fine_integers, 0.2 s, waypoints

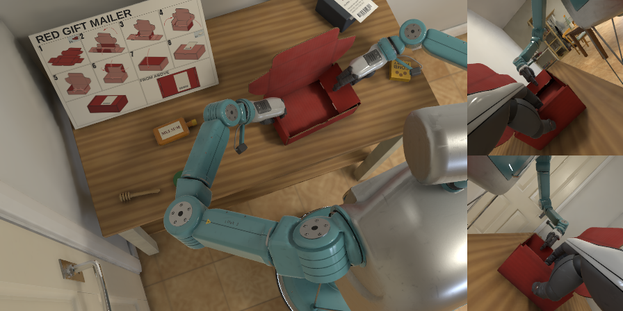R 445 -97 832, 1 48 -88, -3 88 48, 20, tips 15 24 124, 15 72 126, 6 45 68. L 441 110 823, 1 -26 -96, 0 96 -26, 0, tips 15 -36 124, 17 -54 125, 6 -47 63. Base. Camera 41 438 2139, 26 -13 -96, -42 -91 1
44520,-9732,83200,-384,30314,7721,1957,1458,2378,12411,1463,7201,12564,647,4469,6811,44111,11010,82348,-24,31036,-4185,0,1549,-3569,12439,1741,-5447,12458,629,-4654,6289,0,0,0

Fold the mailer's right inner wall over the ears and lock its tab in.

44437,-9938,83495,-375,30046,9290,1663,1481,2476,12366,1491,6991,12534,658,4312,6973,44024,11101,81948,-20,31119,-4197,0,1751,-6168,11338,2034,-3247,11348,635,-4544,6243,-3,-18,-7
